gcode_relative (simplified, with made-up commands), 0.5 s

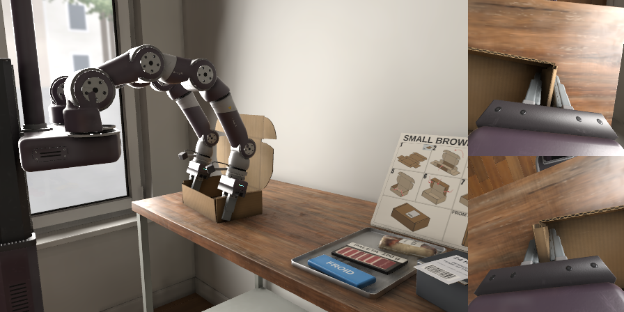R 438 -162 21, -34 0 -94, -1 100 1, 17. L 438 99 31, -37 0 -93, 0 100 1, 22. Base. Camera -128 -1233 411, 49 86 -16, 87 -50 -3

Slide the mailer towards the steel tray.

T1 G91 G1 X-0.4 Y0.0 Z0.2 A0.0 B0.0 C0.0 S0.0
T2 G91 G1 X-0.7 Y0.4 Z-10.2 A0.0 B0.0 C0.0 S21.3
